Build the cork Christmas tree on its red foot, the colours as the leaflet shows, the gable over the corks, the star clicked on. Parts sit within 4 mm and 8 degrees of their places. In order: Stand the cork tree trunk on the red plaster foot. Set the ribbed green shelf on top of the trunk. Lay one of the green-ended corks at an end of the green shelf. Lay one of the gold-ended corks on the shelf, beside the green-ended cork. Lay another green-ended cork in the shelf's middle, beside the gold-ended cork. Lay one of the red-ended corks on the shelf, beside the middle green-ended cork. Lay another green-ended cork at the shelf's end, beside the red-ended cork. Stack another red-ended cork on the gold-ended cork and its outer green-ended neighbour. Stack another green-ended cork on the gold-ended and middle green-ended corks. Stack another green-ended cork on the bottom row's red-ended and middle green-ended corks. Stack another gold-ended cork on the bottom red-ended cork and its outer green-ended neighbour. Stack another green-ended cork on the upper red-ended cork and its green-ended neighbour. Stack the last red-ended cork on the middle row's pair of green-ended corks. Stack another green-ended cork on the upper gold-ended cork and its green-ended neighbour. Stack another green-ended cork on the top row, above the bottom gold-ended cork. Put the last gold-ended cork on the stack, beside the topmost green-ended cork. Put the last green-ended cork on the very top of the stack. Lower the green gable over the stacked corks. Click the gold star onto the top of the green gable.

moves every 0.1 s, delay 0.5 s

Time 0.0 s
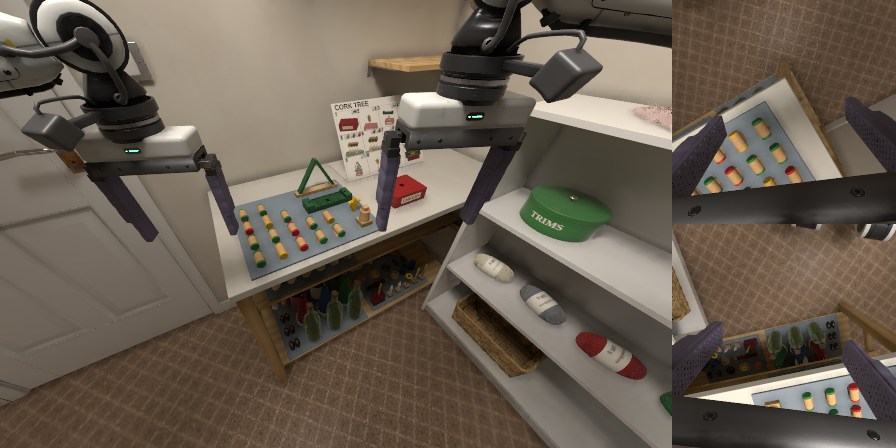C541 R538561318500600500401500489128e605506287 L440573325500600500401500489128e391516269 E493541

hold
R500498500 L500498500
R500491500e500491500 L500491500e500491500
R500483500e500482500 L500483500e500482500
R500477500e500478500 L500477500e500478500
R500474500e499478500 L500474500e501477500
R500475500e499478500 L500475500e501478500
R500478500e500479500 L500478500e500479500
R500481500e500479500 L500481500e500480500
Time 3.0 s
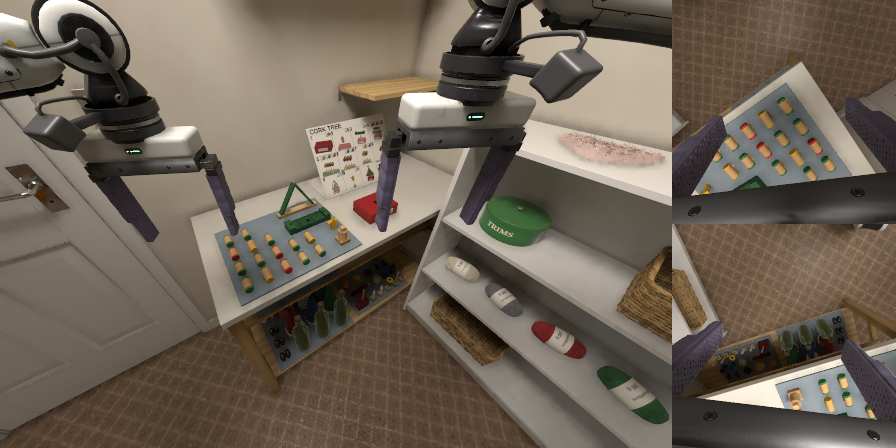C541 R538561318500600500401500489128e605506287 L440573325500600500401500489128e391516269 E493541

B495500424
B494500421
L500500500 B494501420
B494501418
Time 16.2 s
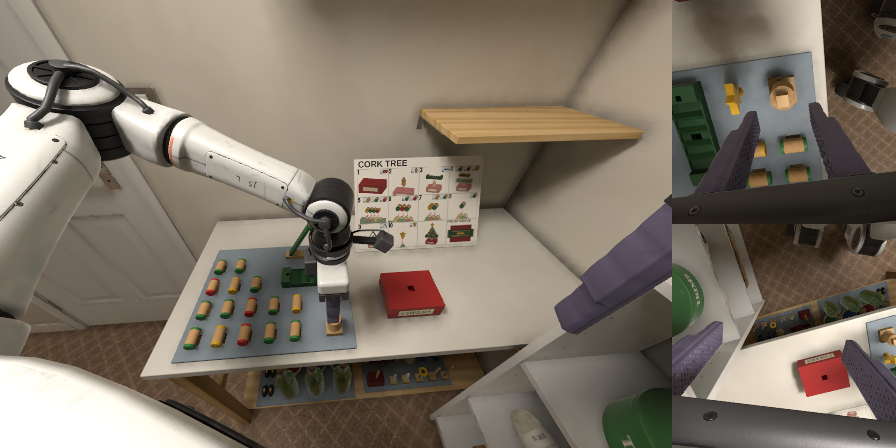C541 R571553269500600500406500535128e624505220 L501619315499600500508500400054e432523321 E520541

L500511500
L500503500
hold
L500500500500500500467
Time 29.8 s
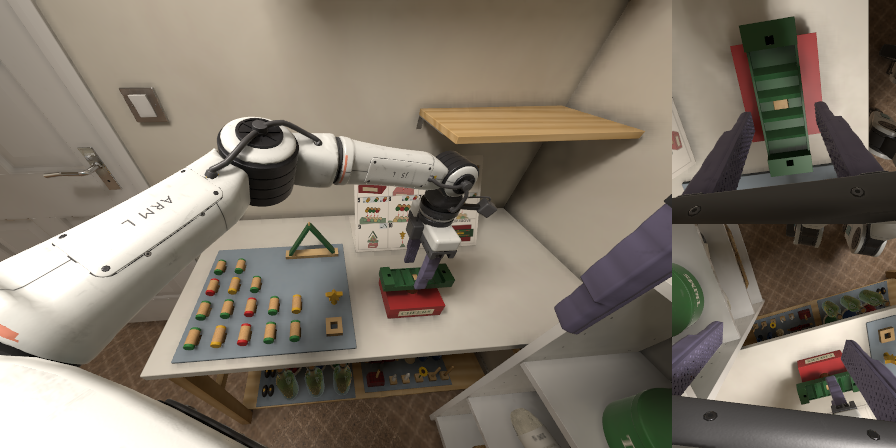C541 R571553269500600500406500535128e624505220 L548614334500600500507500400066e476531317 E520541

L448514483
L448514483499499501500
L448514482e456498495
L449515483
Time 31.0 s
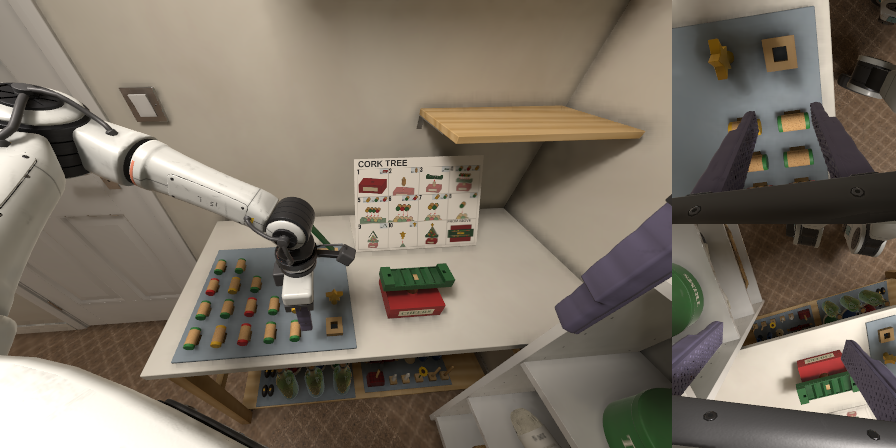C541 R571553269500600500406500535128e624505220 L483628313500600500508500400057e415528317 E520541

hold
L500511501
L501521502
L501524501
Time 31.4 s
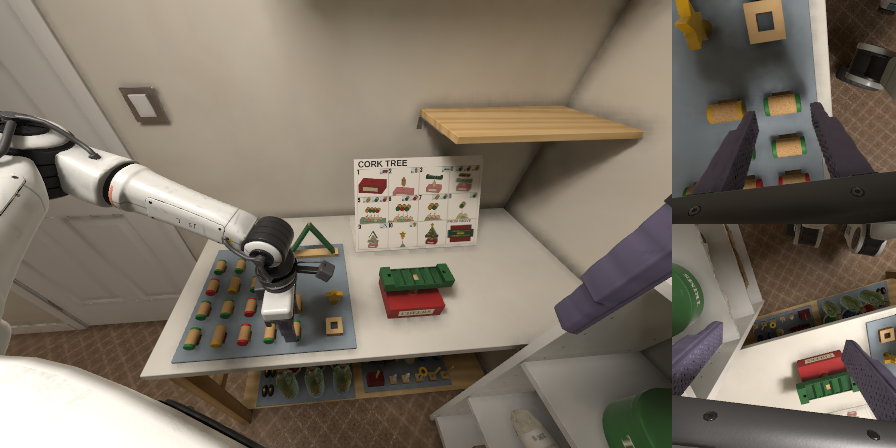C541 R571553269500600500406500535128e624505220 L478632312500600500508500400057e410533316 E520541

L500520500
L500512500e498512500
Le496507499
L500500500
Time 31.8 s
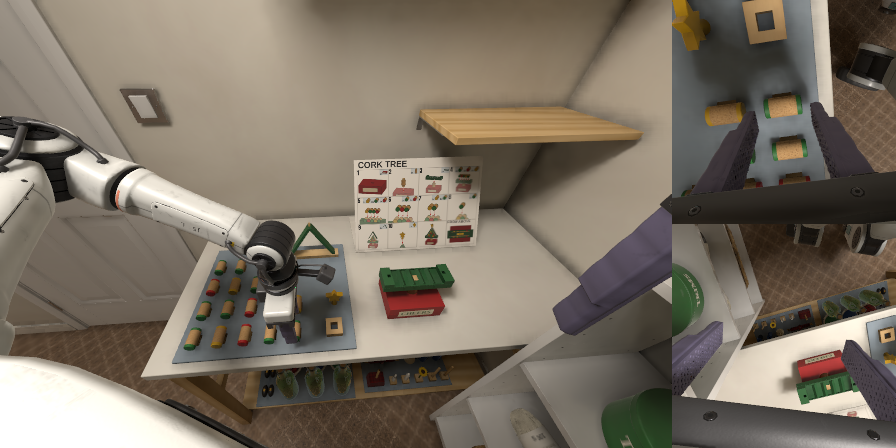C541 R571554269500600500406500535128e624505220 L478636312499600500508500400057e411534317 E520541

L500500500500500499474
hold
hold
hold
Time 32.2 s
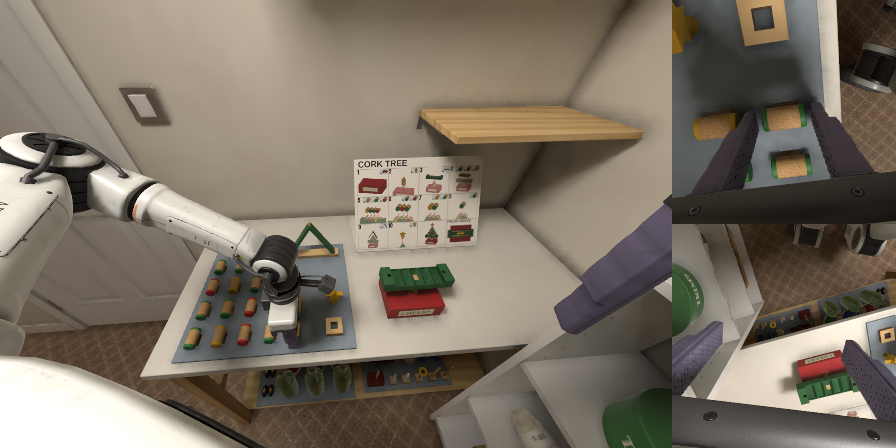C541 R571553269500600500406500535128e624505220 L478642312499600500508500400057e412540318 E520541

hold
hold
hold
hold
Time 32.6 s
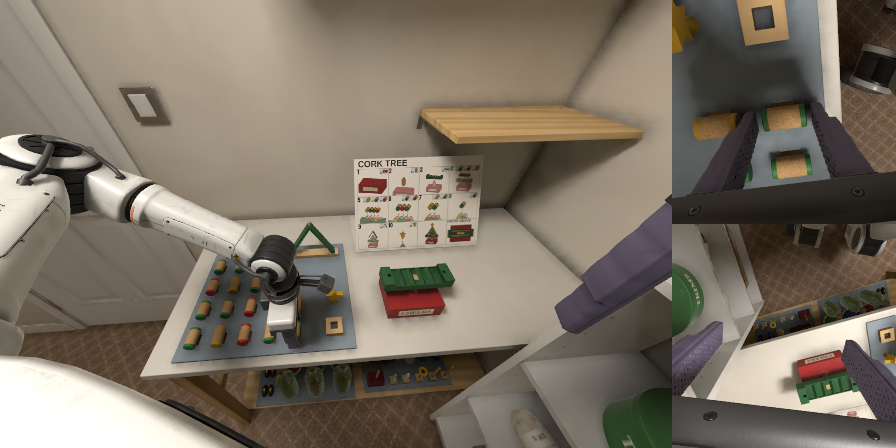C541 R571553269500600500406500535128e624505220 L478642312500600500508500400056e412540317 E520541

L501489500
L502476501
L508464502e503479499
L517457505e510476502
L529459508
L539465511
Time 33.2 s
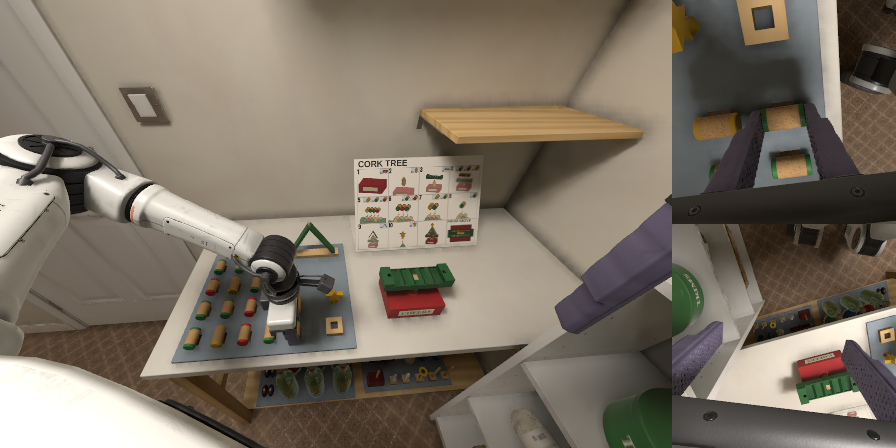C541 R571553269500600500406500535128e624505220 L478642312500600500508500400043e412540317 E520541

L547474514
L551481515501500499500
L553488515501500498500
L554491515
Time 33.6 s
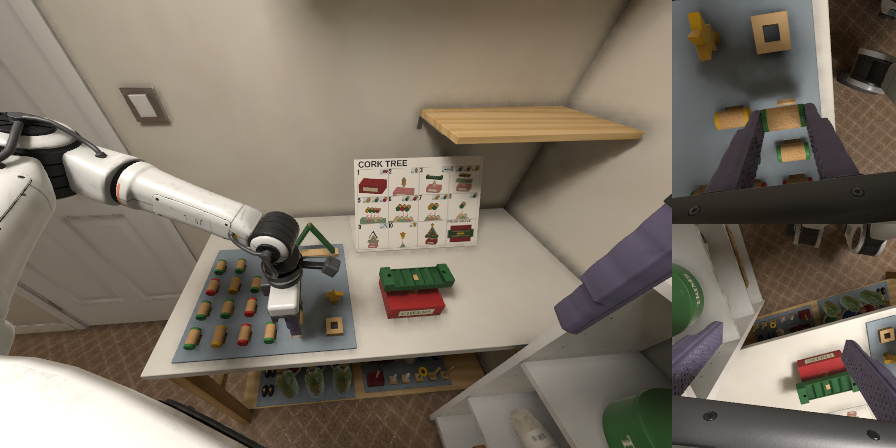C541 R571553269500600500406500535128e624505220 L482628313501600500508500400043e412532317 E520541

L555493516500500498500e548501503
L555494517e548500499
L554495516501500498500
L554495516
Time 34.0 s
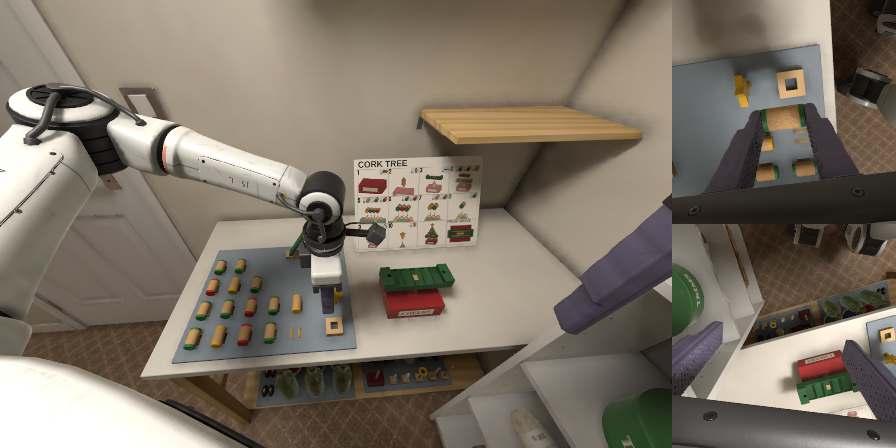C541 R571553269500600500406500535128e624505220 L504615320500600500508500400043e434527323 E520541

L554495517501500497500
L554497517
L551500517
L547503516502500498500
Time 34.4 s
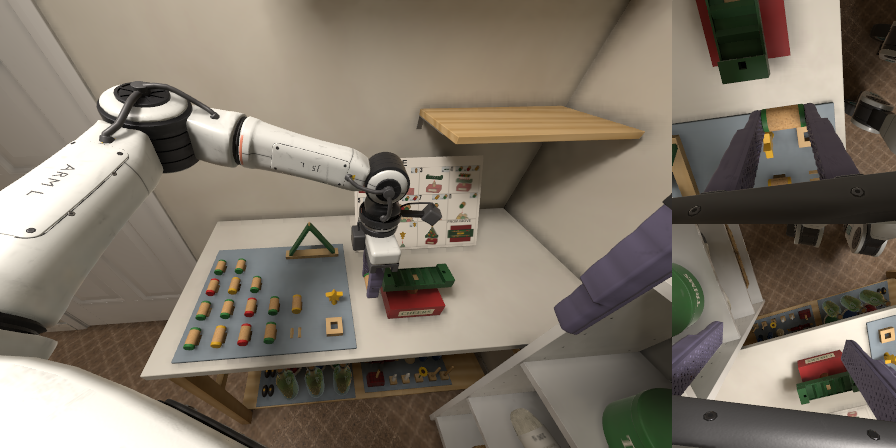C541 R571553269500600500406500535128e624505220 L525612325502600499508499400043e451527323 E520541

L534508512
L521511508
L509509505
hold
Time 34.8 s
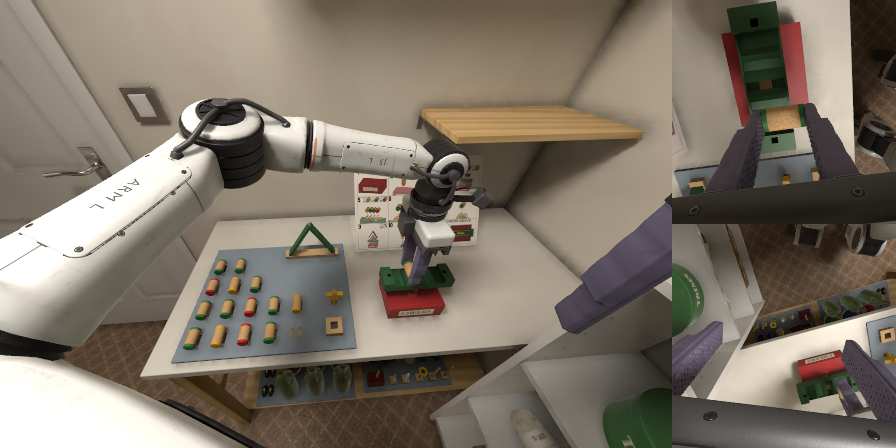C541 R571553269500600500406500535128e624505220 L552610333504600499508498400043e480533316 E520541

hold
hold
L500500501
hold
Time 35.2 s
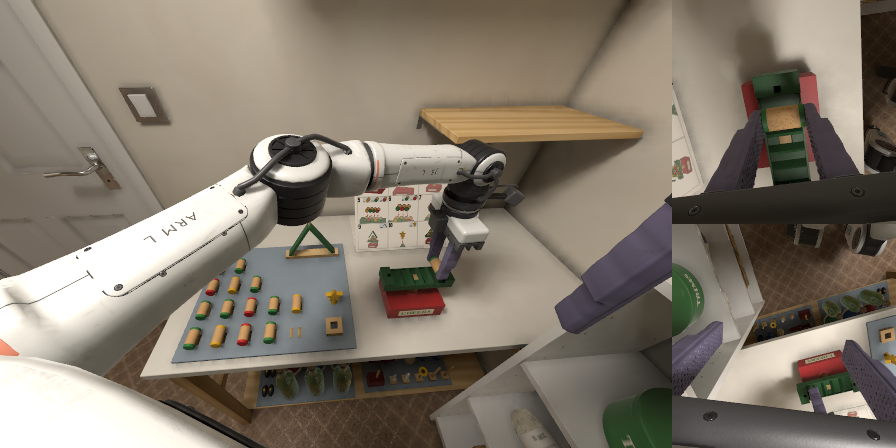C541 R571553269500600500406500535128e624505220 L564613336505600500508499400043e491538309 E520541

L500503500
L500508501500501501500
L500512501
L500512500
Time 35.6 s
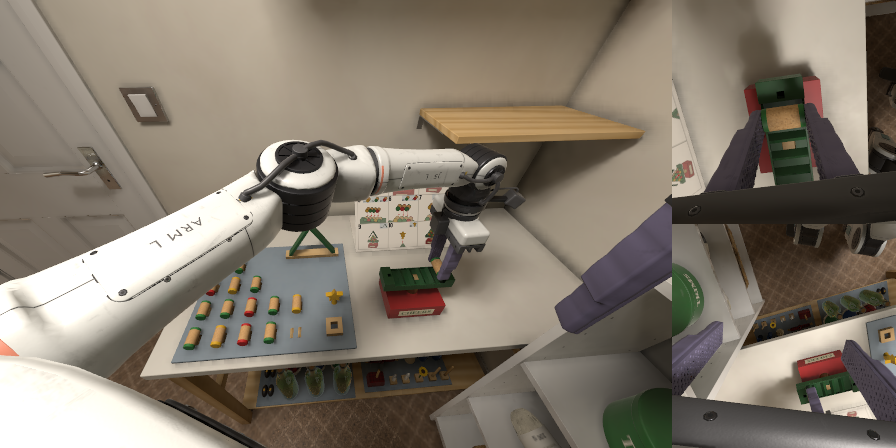C541 R571553269500600500406500535128e624505220 L565614337506600501508500400043e492539309 E520541

L500509500500500500511
hold
L501501500
hold
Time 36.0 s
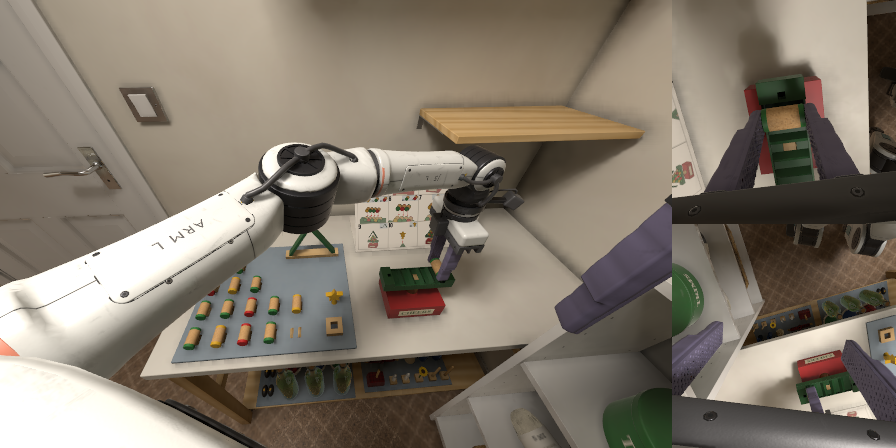C541 R571553269500600500406500535128e624505220 L565615337505600500507500400043e493540308 E520541

hold
hold
hold
hold
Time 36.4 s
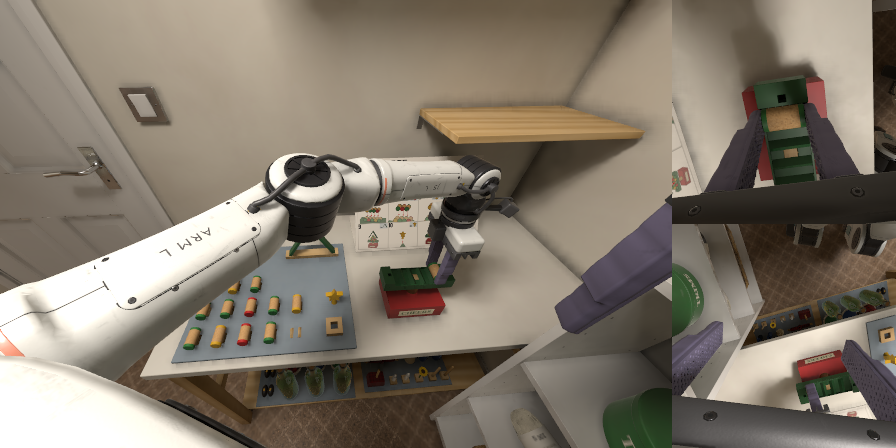C541 R571553269500600500406500535128e624505220 L565619337505600500507500400043e494542307 E520541

hold
L499490500
L496481500
L482478499
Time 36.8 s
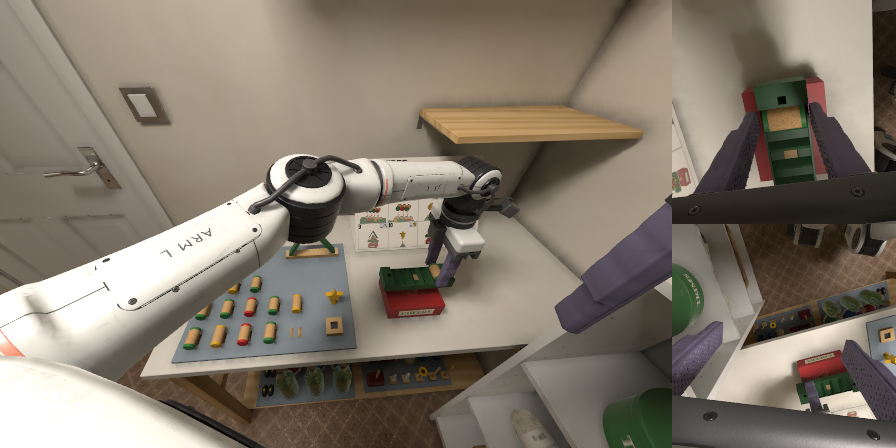C541 R571553269500600500406500535128e624505220 L565619337505600500507500400054e494542307 E520541

L466481497500500500503
L454490496
L448499495499500501500
L446505495499500502500
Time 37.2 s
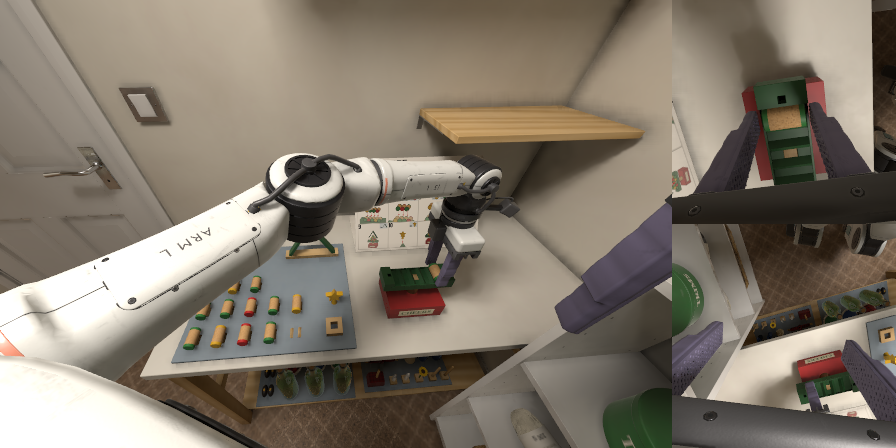C541 R571553269500600500406500535128e624505220 L565618337504600500507500400054e493541308 E520541

L446508495499500502500
L446510495e452493508
L447511495499500502500e455496505
L447511495e454499502
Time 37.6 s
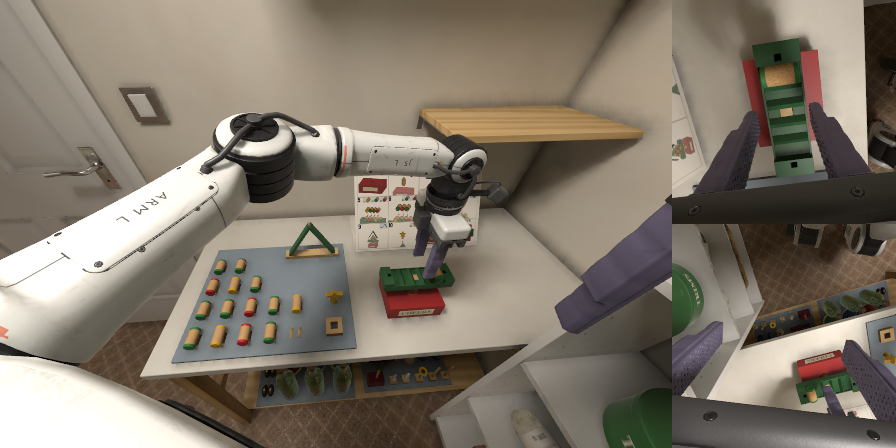C541 R571553269500600500406500535128e624505220 L552610336505600501507501400054e477533317 E520541

L447512495499500502500
L447511495
L448511495499500502500
L448513495
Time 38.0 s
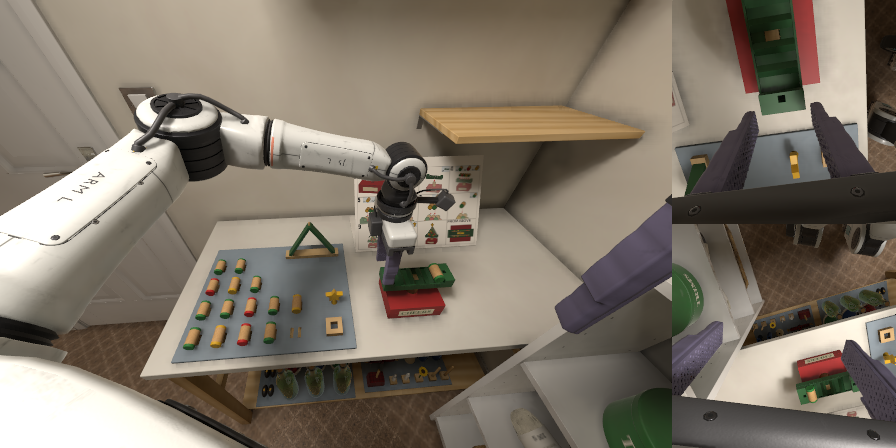C541 R571553269500600500406500535128e624505220 L529613334504600501507501400057e454529323 E520541

L449516496499500502500
L454520496
L461523496e470507488
L474522497
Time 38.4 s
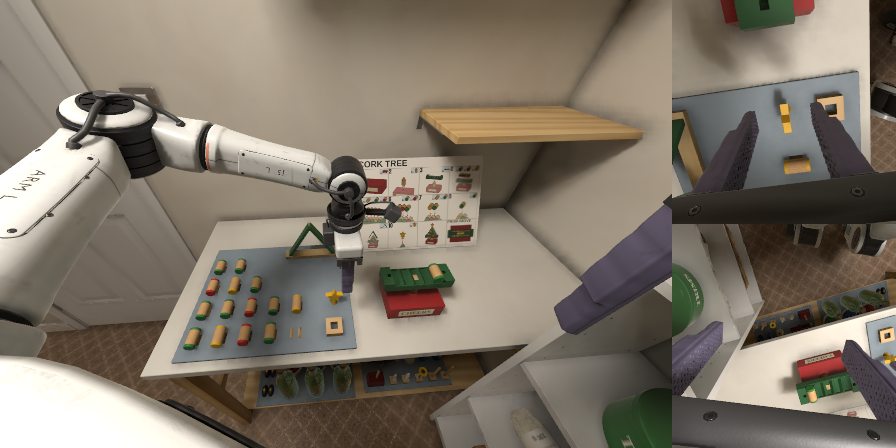C541 R571553269500600500406500535128e624505220 L506618332502600501507501400057e433529323 E520541

L487517499
L496510499
L499504500
hold
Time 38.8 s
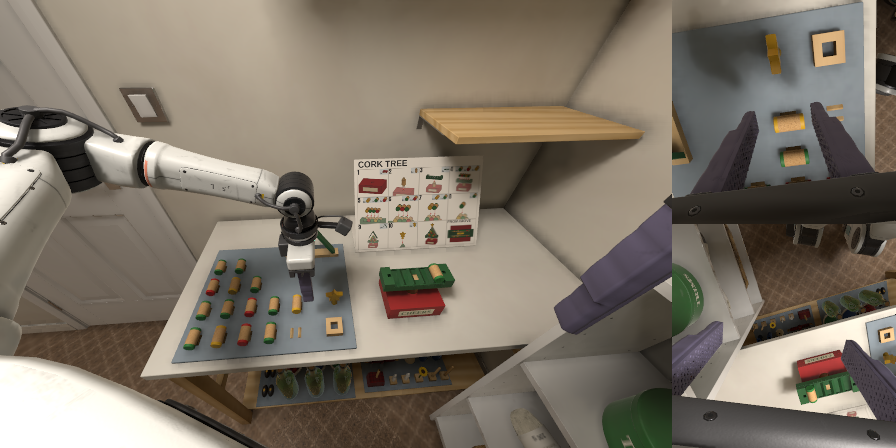C541 R571553269500600500406500535128e624505220 L484625330500600500507500400057e414533318 E520541

hold
L500510500501499500500
L501520500
L500523499
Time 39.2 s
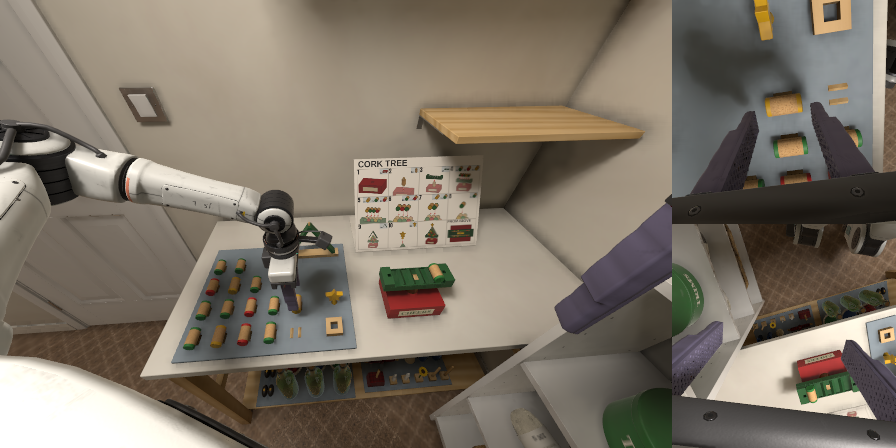C541 R571553269500600500406500535128e624505220 L477632329500600500507500400057e409535316 E520541

L500520500
L500512500
hold
hold
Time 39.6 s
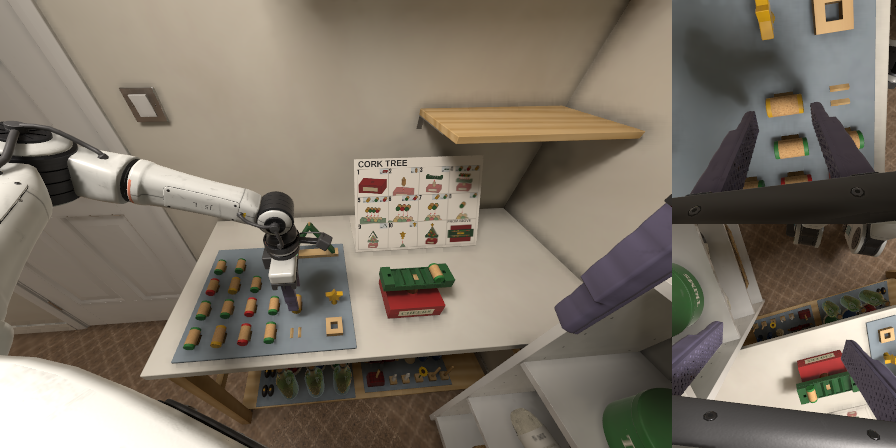C541 R571553269500600500406500535128e624505220 L477635330500600500508500400057e410537317 E520541

L500499500500500500474
hold
L500500501
hold
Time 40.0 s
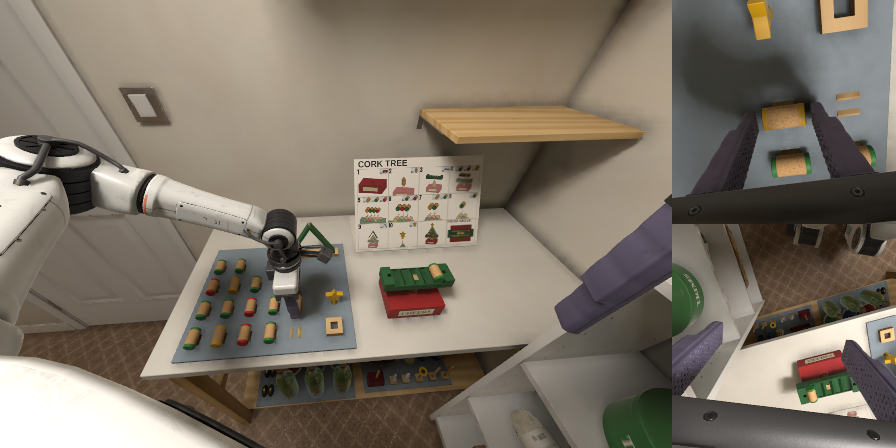C541 R571553269500600500406500535128e624505220 L477642329500600500508500400057e412540317 E520541

hold
hold
hold
hold
L500490500
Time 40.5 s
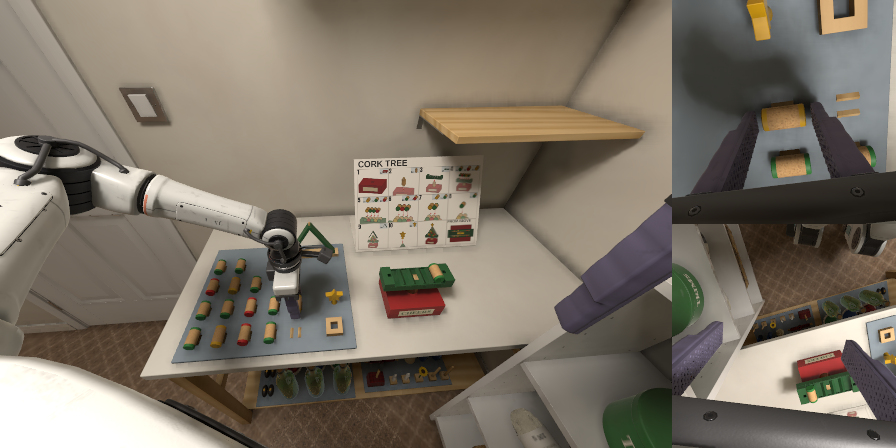C541 R571553269500600500406500535128e624505220 L477642330500600500508500400044e412540317 E520541

L502479500
L510469500
L519463501e513480504
L530464503e523479508
L539469504e533485511
L546475504
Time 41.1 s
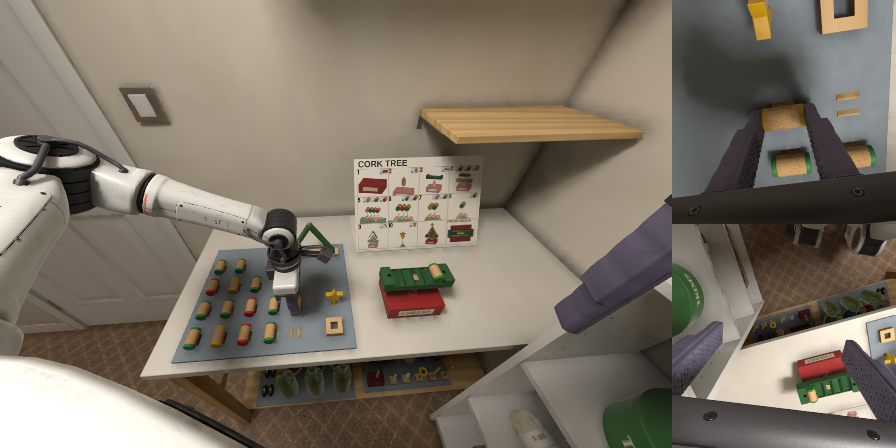C541 R571553269500600500406500535128e624505220 L477641330500600500508500400043e411539317 E520541

L548480504
L550484504
L551487505
L551489505
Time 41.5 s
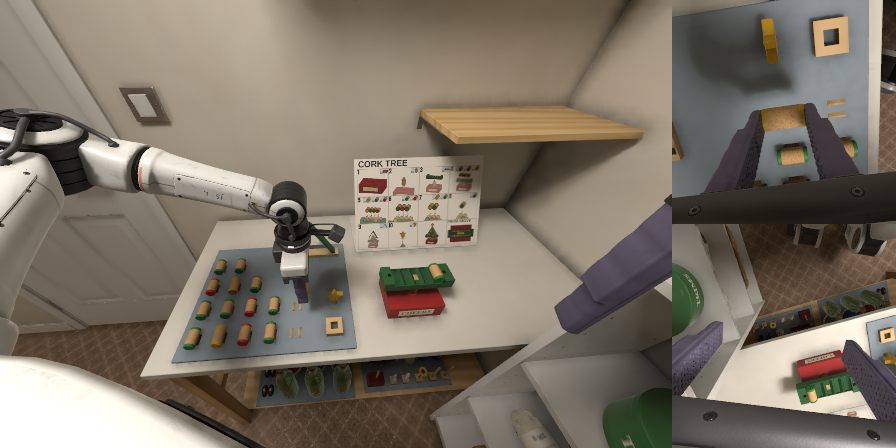C541 R571553269500600500406500535128e624505220 L487624331500600500508500400043e420531320 E520541

L551489505
L551489505
L551490505
L552491505
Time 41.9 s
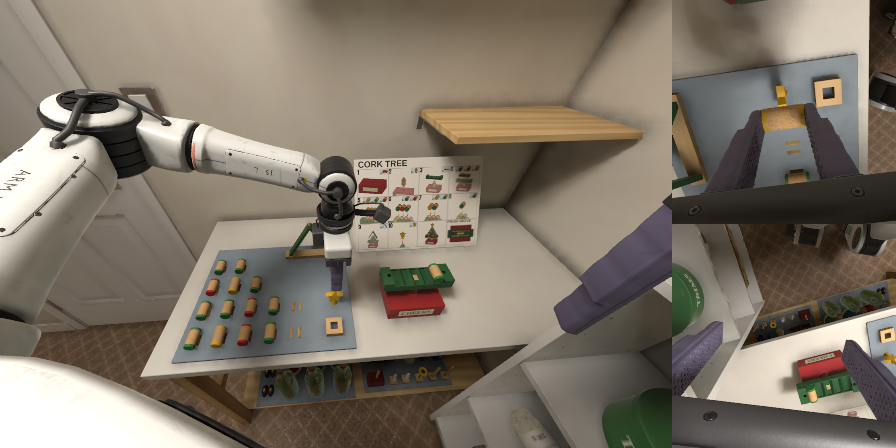C541 R571553269500600500406500535128e624505220 L506616332499600500508500400043e434529323 E520541

L552494505
L549500505
L544506505
L530510504
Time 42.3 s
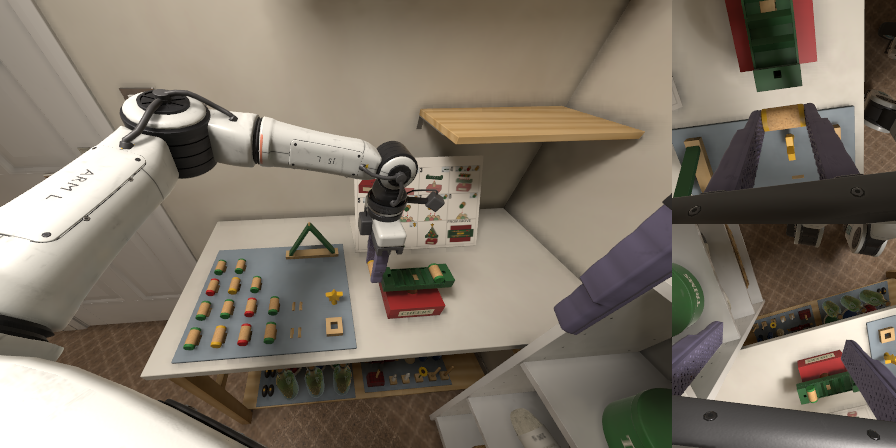C541 R571553269500600500406500535128e624505220 L528612334499600500508500400043e456529323 E520541

L515513502
L505510502
hold
hold
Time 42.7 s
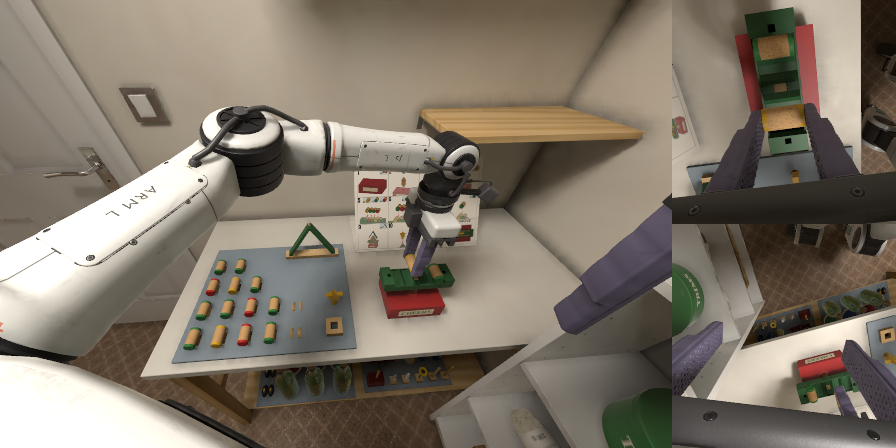C541 R571553269500600500406500535128e624505220 L553610336499600499508499400043e485535313 E520541

hold
L499505501
L499511501500501500500
L500513500
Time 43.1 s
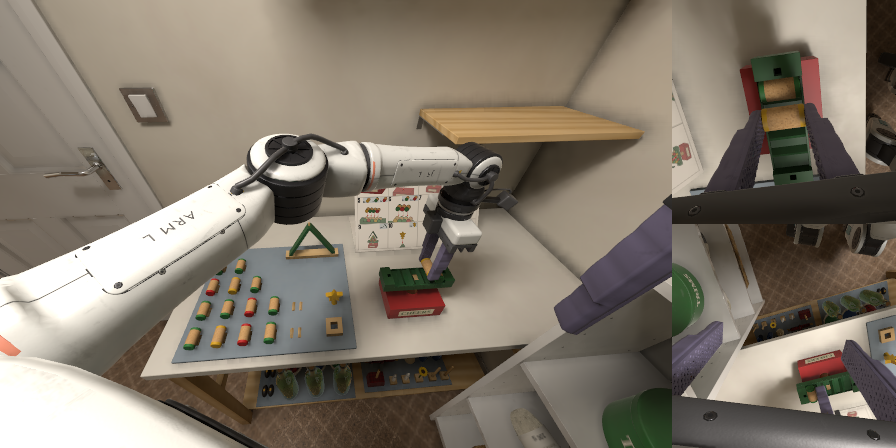C541 R571553269500600500406500535128e624505220 L559614336500600500508500400043e489538311 E520541

L500511500500500500511
L500506500
hold
hold
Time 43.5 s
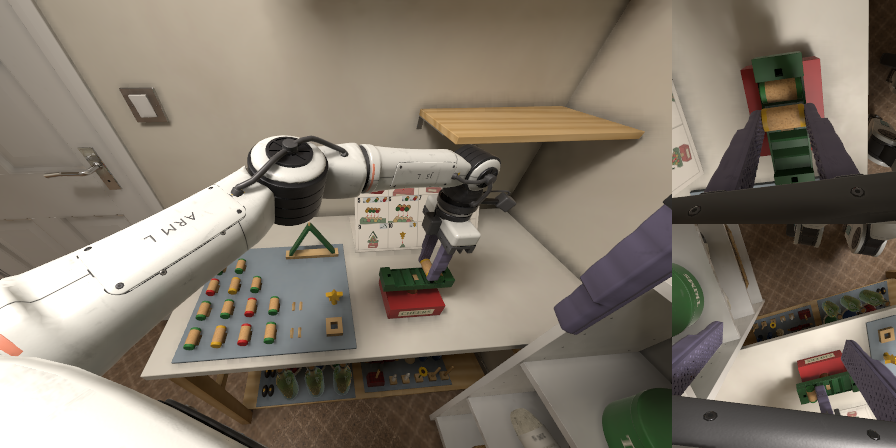C541 R571553269500600500406500535128e624505220 L559615337500600500508500400043e489538311 E520541

hold
hold
L499489500
L496479500
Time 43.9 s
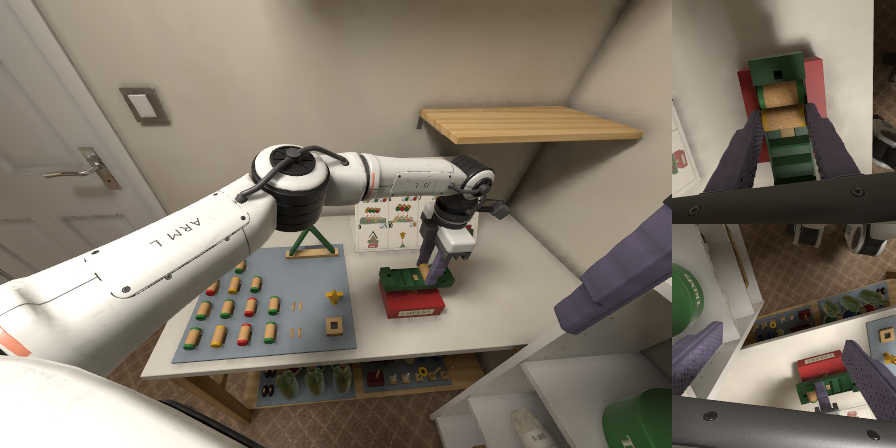C541 R571553269500600500406500535128e624505220 L559619337500600500507500400053e489541311 E520541

L480478498
L461485497500500500503e455478523
L449494496e445480523
L445503495
L444509494
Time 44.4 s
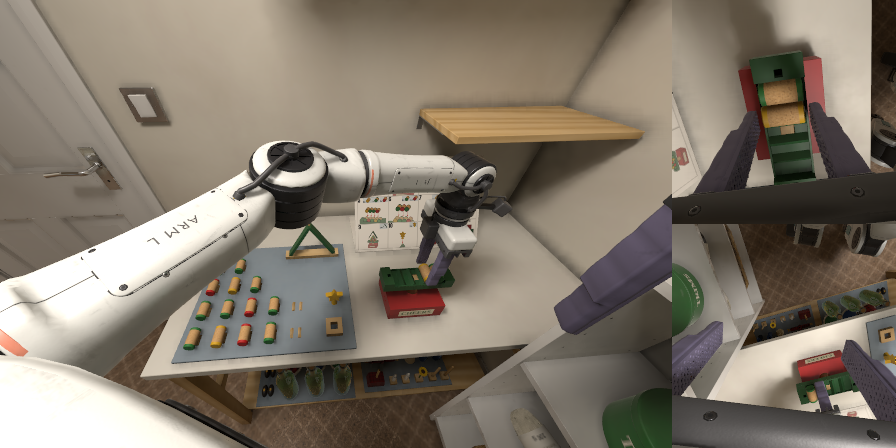C541 R571553269500600500406500535128e624505220 L558614337500600500507500400054e488538311 E520541

L444512495
L444513495
L444513495
L445513495
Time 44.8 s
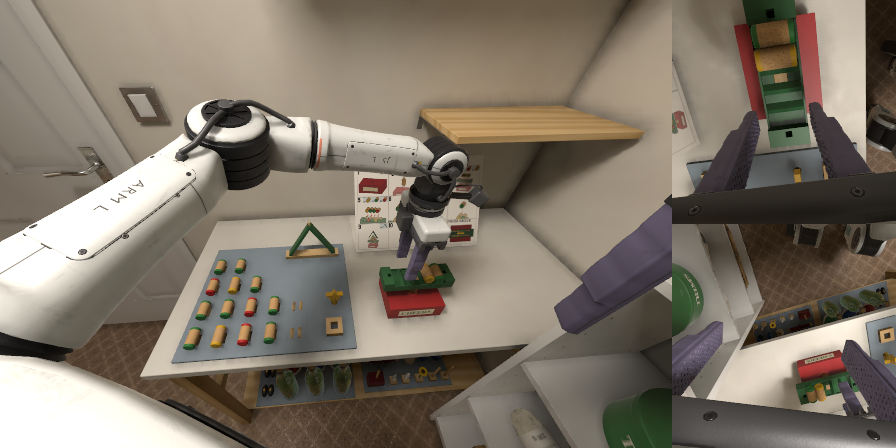C541 R571553269500600500406500535128e624505220 L539611335500600501507501400054e466530321 E520541

L445514495e451500494
L445514495
L446513495
L446513495
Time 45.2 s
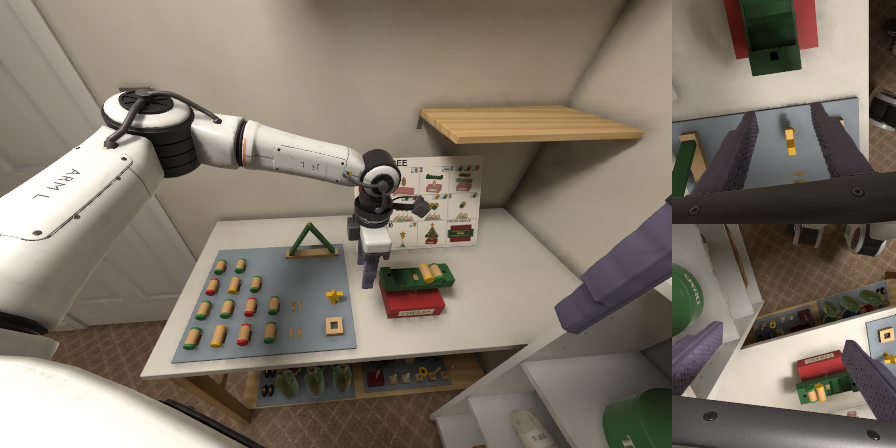C541 R571553269500600500406500535128e624505220 L517616333500600501507501400057e448529324 E520541

L446514495
L448515495
L453516495
L465515496e475505483
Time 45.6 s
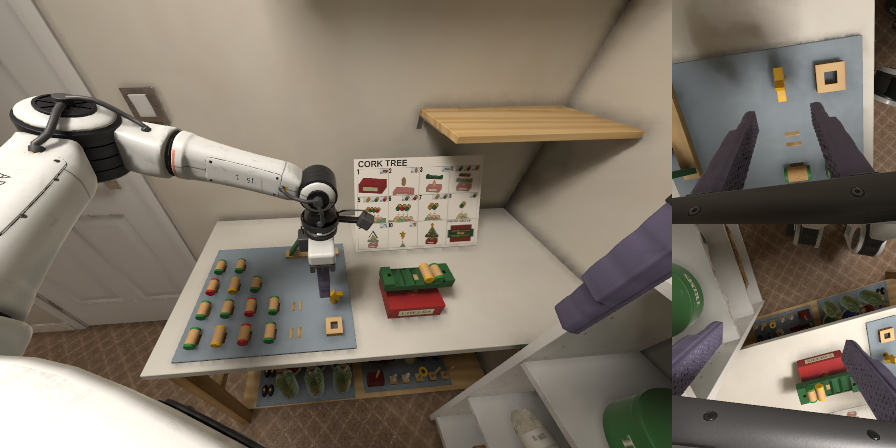C541 R571553269500600500406500535128e624505220 L493621331500600501507501400057e425530321 E520541

L478512498
L490506500
hold
L500500500
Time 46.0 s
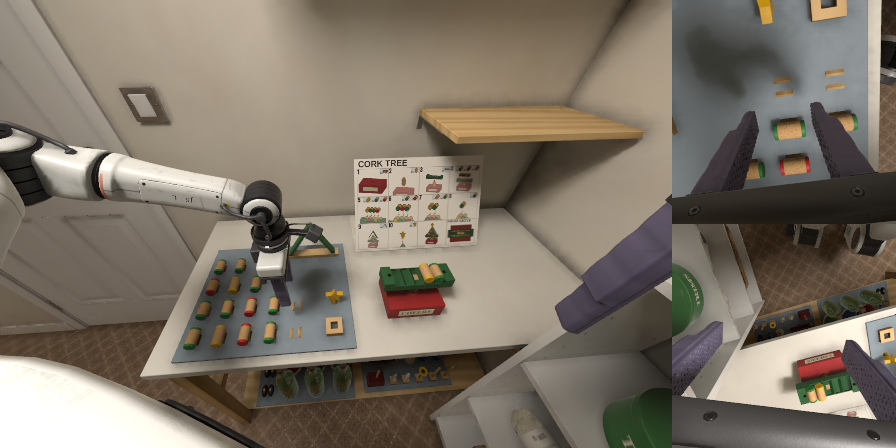C541 R571553269500600500406500535128e624505220 L470628329501600501507501400057e404534313 E520541

hold
L500502500
L500511500
L500520500
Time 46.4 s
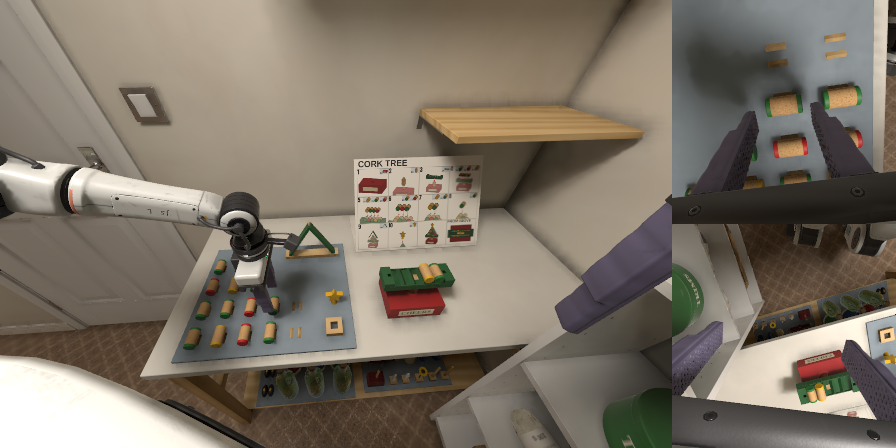C541 R571553269500600500406500535128e624505220 L462632328500600500507500400057e396536307 E520541

L500523500500499500500
L500521500
L500513500500500500500
L500504500
hold
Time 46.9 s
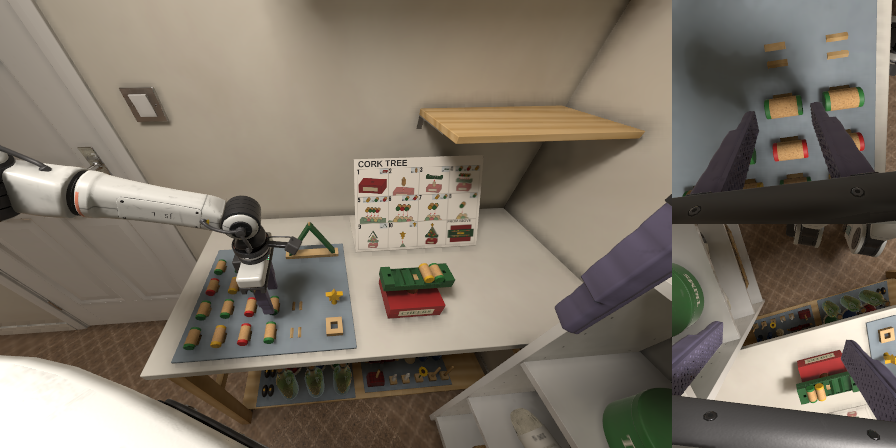C541 R571553269500600500406500535128e624505220 L462636328500600500507500400057e397537308 E520541

L500500500500500500474
hold
L500500500
hold
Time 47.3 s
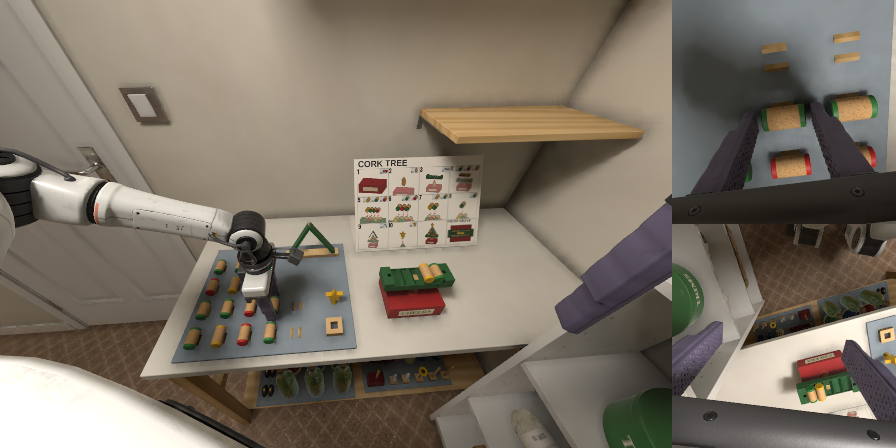C541 R571553269500600500406500535128e624505220 L462642328499600500508500400057e399540310 E520541

hold
hold
hold
hold
L500489500
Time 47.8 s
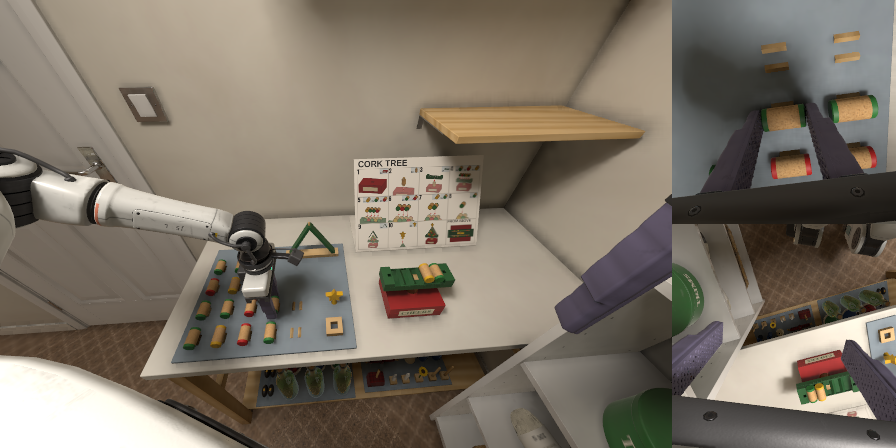C541 R571553269500600500406500535128e624505220 L462642328500600500508500400044e399540310 E520541

L503477500
L512467501
L523462502e513482508
L536464503
L545471505
L550479505
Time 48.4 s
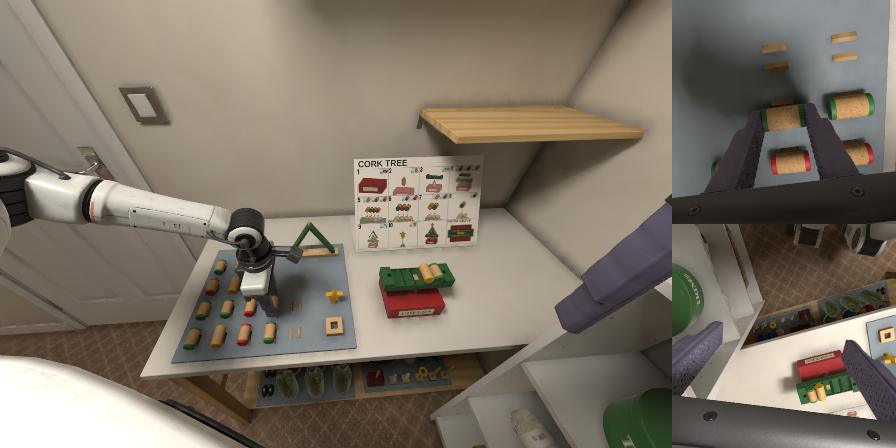C541 R571553269500600500406500535128e624505220 L462639328500600500508500400043e398539309 E520541

L553484505
L554487504e548491516
L554489505e551494513
L555490506e550495509
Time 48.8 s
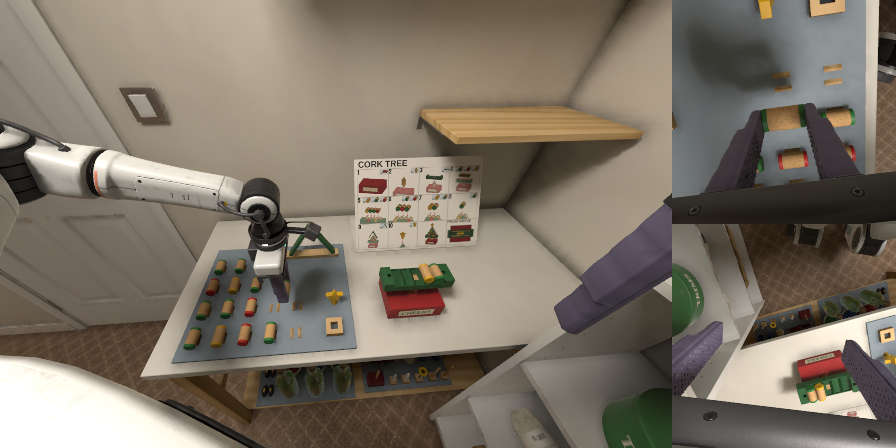C541 R571553269500600500406500535128e624505220 L474624329499600500508500400043e403533312 E520541

L555492505
L555491505
L555491505
L555493505
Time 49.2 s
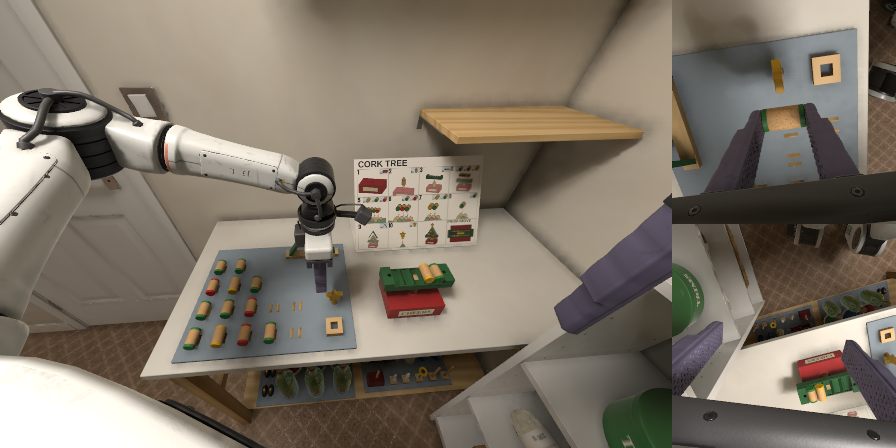C541 R571553269500600500406500535128e624505220 L500616332499600500508500400043e430528322 E520541

L555494505
L552497505
L548501505
L535506504
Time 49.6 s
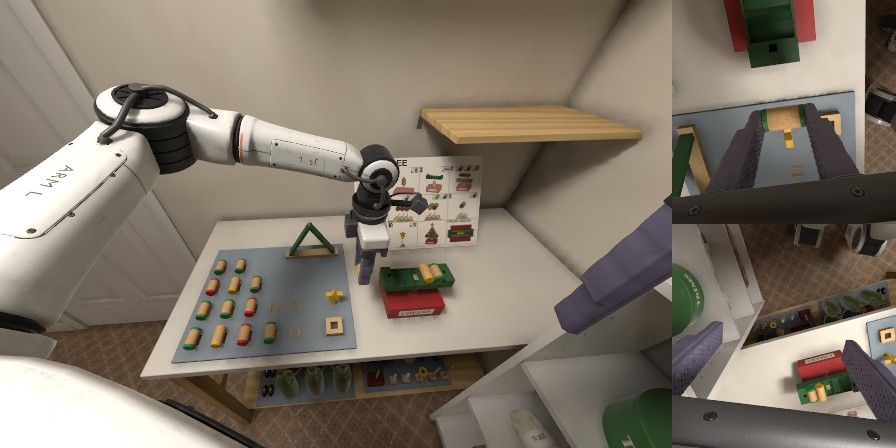C541 R571553269500600500406500535128e624505220 L521613333499600499508500400043e447528323 E520541

L520509503
L508507503
L502503502
hold
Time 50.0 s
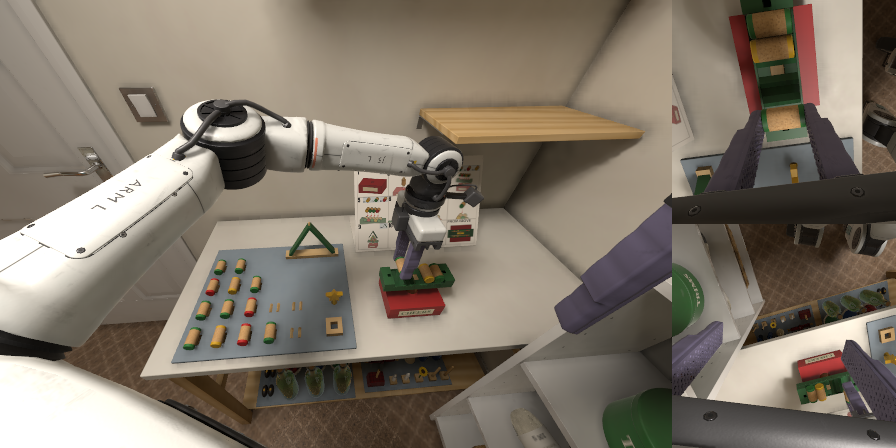C541 R571553269500600500406500535128e624505220 L545611335499600499508499400043e471531319 E520541

hold
L500506500500501500500
L500511500
L500513500
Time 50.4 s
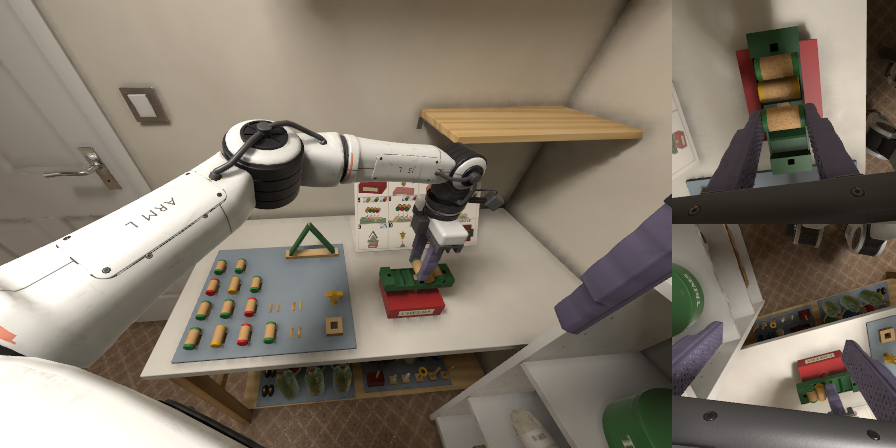C541 R571553269500600500406500535128e624505220 L553614336500600500508500400043e482535315 E520541

L500511500500500500511
L500506500
hold
hold
hold
